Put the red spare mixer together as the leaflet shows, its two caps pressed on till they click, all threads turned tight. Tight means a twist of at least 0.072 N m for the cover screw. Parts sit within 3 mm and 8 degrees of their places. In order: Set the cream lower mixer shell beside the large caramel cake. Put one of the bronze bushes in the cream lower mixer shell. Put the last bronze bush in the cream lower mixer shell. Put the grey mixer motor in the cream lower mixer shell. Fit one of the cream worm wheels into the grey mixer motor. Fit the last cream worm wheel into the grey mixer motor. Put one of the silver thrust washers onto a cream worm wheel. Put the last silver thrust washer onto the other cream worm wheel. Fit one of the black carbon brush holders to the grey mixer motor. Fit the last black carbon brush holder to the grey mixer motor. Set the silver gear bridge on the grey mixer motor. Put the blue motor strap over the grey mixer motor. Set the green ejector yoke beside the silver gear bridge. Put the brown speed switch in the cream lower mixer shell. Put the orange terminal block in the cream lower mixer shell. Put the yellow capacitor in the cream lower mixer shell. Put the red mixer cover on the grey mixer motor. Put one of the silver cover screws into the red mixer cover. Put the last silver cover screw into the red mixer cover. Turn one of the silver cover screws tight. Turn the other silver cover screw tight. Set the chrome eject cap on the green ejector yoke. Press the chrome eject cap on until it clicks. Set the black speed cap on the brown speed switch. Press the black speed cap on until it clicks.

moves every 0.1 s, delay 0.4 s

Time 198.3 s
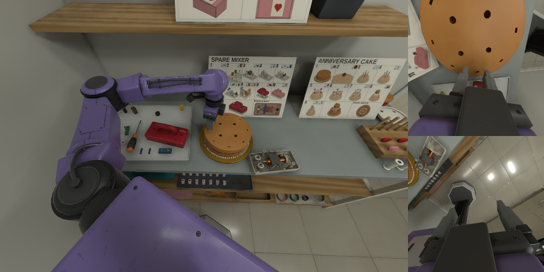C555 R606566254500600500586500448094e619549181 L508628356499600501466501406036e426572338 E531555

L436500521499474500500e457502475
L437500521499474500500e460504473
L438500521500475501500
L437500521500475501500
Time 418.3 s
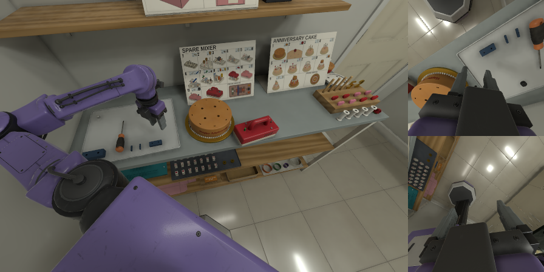C555 R606565255500600500586500448094e620549181 L452621349500600500411500546040e384571300 E531555

B527500503
B542500506
R503502507 B552500509
B554500510
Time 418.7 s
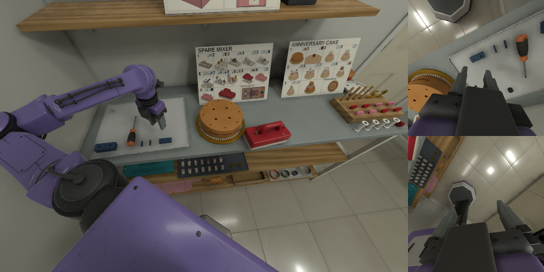C555 R606565255500600500586500448094e620549182 L453621349500600500411500546040e384571300 E531555

B551501509
B542500507
B529500504
B513500502
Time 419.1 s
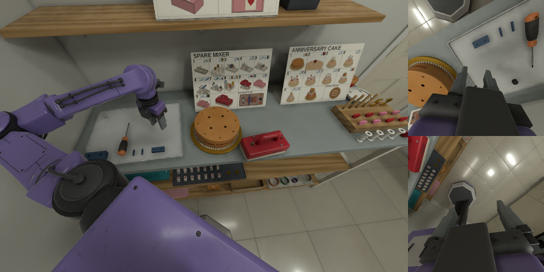C555 R606566254500600500586500448094e618549178 L452621349500600500411500546040e382571298 E531555

hold
hold
hold
hold
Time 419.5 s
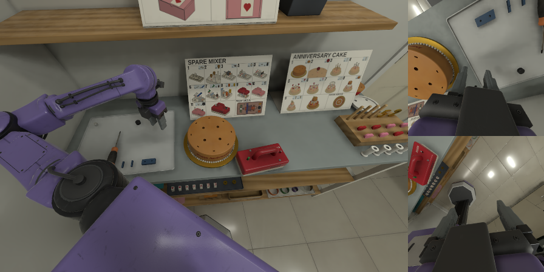C555 R606566254500600500586500448094e618549179 L452621348500600499411500546040e383571299 E531555

hold
L501500501
hold
hold
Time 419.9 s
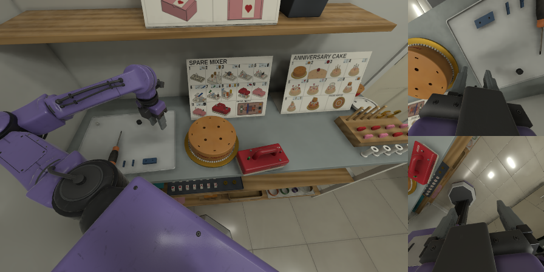C555 R606565255500600500586500448094e620549182 L453621349500600500411500546040e384571301 E531555

L495510501500497500503
L489520504500495500500
L474526508500491500500
L459525512500488500500
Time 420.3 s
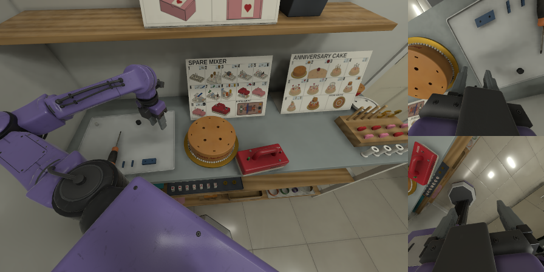C555 R606565254500600500586500448094e620549181 L452621349500600500411500546040e384571300 E531555

L445517516500485500500
L436509519500484500500
L432503521501483500500
L430501521501483500500
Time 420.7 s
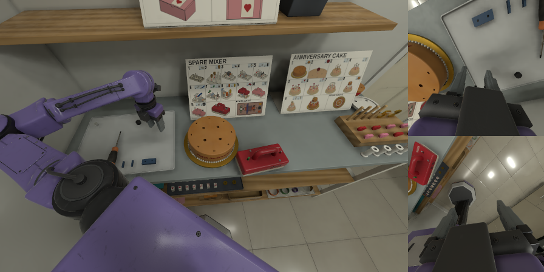C555 R606566254500600500586500448094e619549181 L447627350500600500408500540043e383571298 E531555

L430500521500483501500
L430500520500483501500
L430500521500483501500
L430500521500483500500
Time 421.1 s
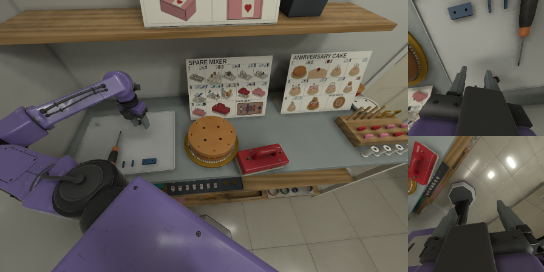C555 R606565254500600500586500448094e620549181 L427630357501600500403501523043e380571289 E531555

L430499521500483500500
L431499521501483501500
L431500521501483501500
L431502521500483501500
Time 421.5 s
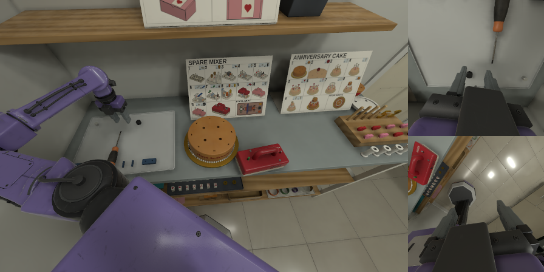C555 R606565254500600500586500448094e620549181 L406631363500600500400500505043e378571284 E531555

L432508521500483501500
L435517520500483501500
L446530518501484501500
L459540514501486501500
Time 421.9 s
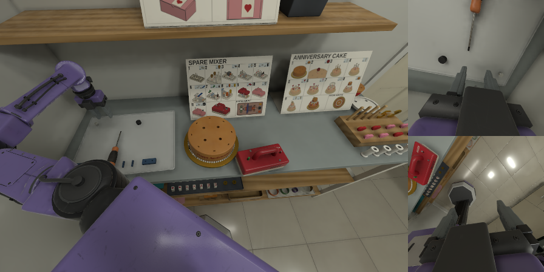C555 R606565254500600500586500448094e620549181 L380631371501600500401501483043e379572286 E531555

L474541509501490501500
L486535505
L494523503
hold
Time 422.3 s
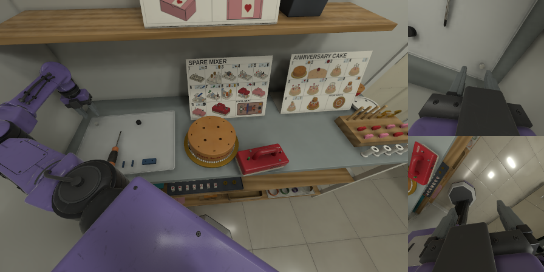C555 R606565254500600500586500448094e620549181 L360637377501600499406501465043e382573295 E531555

hold
L501500500500500501500
hold
hold
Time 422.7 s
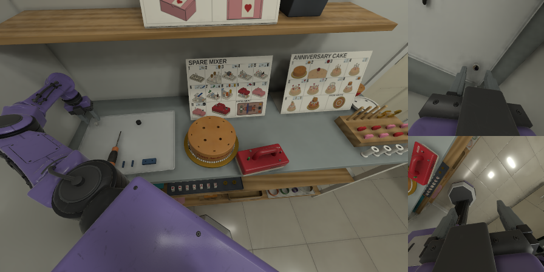C555 R606565254500600500586500448094e620549181 L354648378501600500409501458043e385574302 E531555

L500500500
L501502498500500500487
L502505496
L503510495
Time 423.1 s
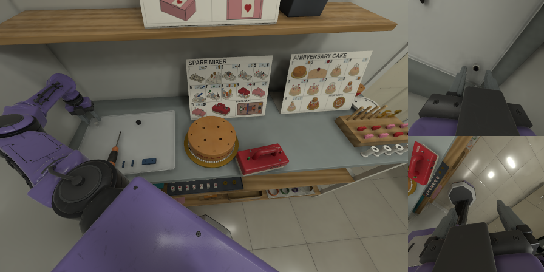C555 R606565254500600500586500448094e620549181 L354649378500600500409500458043e385574303 E531555

L502516496
L501516497
L500511499
hold
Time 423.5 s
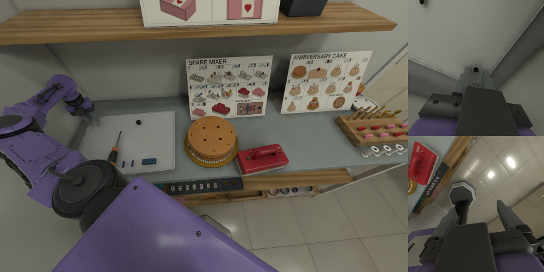C555 R606565254500600500586500448094e620549181 L355650378500600500409500458030e385574302 E531555

hold
L500500500500501500470
hold
hold
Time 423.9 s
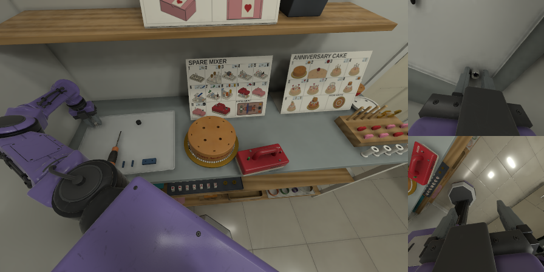C555 R606565254500600500586500448094e620549181 L355654377500600500409500458030e385575302 E531555

hold
hold
hold
L500494500
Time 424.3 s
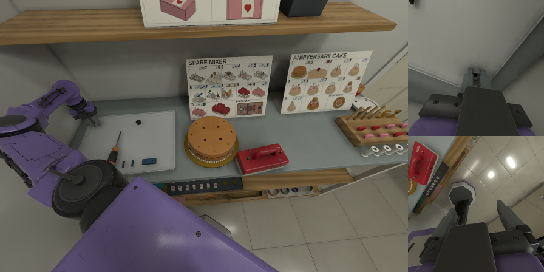C555 R606565254500600500586500448094e620549181 L355654377500600500409500459017e385575302 E531555

L501487500
L503472499500499500500
L506459498500498500500
Re500500500 L514448495500495500500e491491479
L524444492500491500500e491489477
L538448488500488500500
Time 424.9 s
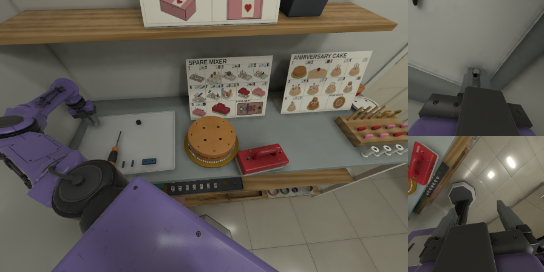C555 R606565254500600500586500448094e620549181 L355652377500600500409500459017e385575302 E531555

L549456484500487500500
L558468481499487500500
L564479479499487499500
L567489479499486499500
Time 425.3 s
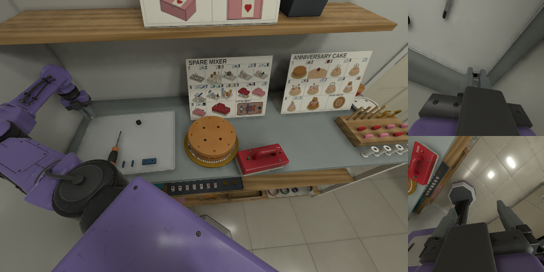C555 R606565254500600500586500448094e620549181 L361635375500600501412500453017e382572295 E531555

L569496478499486499500
L570499478499486499500
L570500477499487499500
L570500477499487499500
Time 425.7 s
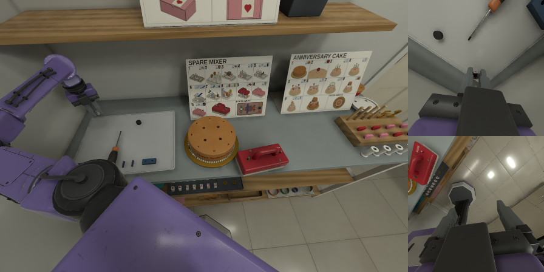C555 R606565254500600500586500448094e620549181 L379625370499600501420500440017e379569286 E531555

L570501477499486499500
L571501478499486499500
L571501478499486499500
L570501478500487499500
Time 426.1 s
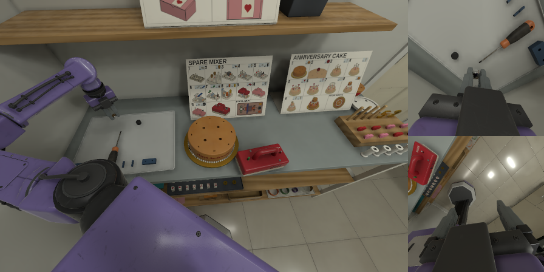C555 R606565254500600500586500448094e620549181 L399624363499600501429500430017e378567282 E531555

L570501477500487499500
L569501478500487499500
L569501478499486499500
L569501478499486499500
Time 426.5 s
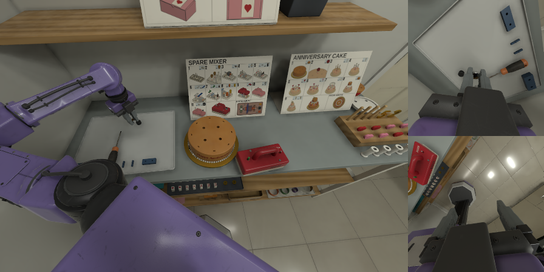C555 R606565254500600500586500448094e620549181 L425624356499600500442500418017e379565285 E531555

L569500478499486499500
L569500478500487499500
L569500478500487499500
L569500478500486500500
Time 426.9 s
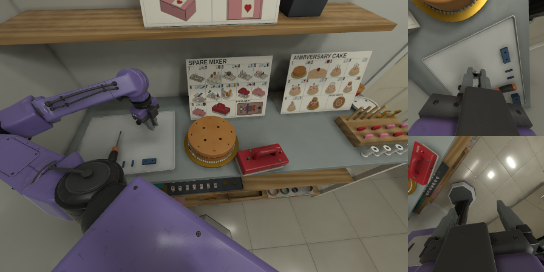C555 R606565254500600500586500448094e620549181 L445624349499600501454500411017e382566295 E531555

L569499478500486500500e549524553
L569500479500486500500e555523550
L568500479500486499500e560521544
L568500478500486499500e565515539
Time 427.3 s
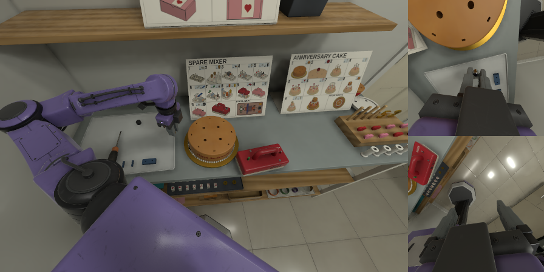C555 R606565254500600500586500448094e620549181 L468624342500600500468500405017e390572311 E531555

L568499478500486499500e568510533
L569499478500487499500e571505528
L569500478500487499500e571500522
L569500478500487499500e572497516
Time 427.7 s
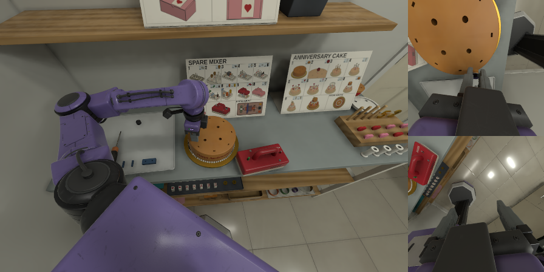C555 R606565254500600500586500448094e619549181 L494624334499600500485500401017e408579328 E531555

L568500479500486499500e571498509
L565499480500486499500e568496503
L560499482501487499500e563495498
L549496485501490499500e550493496
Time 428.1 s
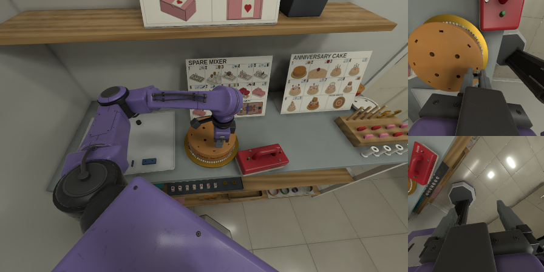C555 R606565254500600500586500448094e619549181 L517624327499600500501500400017e432582339 E531555

L536493489500492499500e537494495
L521493494e520494497
Le510498498
hold
